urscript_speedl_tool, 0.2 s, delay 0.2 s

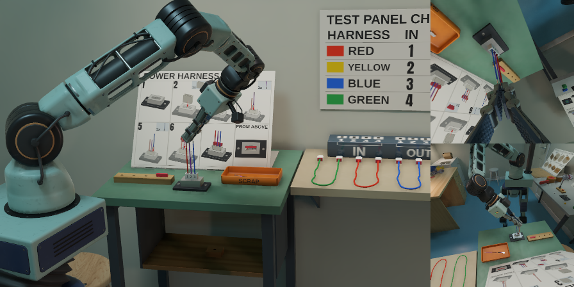R -94 547 1846, -56 74 37, -56 -1 -83, 2. Base. Camera 699, -1 30 95, 100 5 0

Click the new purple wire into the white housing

speedl(in_tool([-0.003, 0.000, -0.003, 0.00, 0.00, 0.00]), a=5)
rq_move(255)
set_base([0.000, 0.000, 0.00])
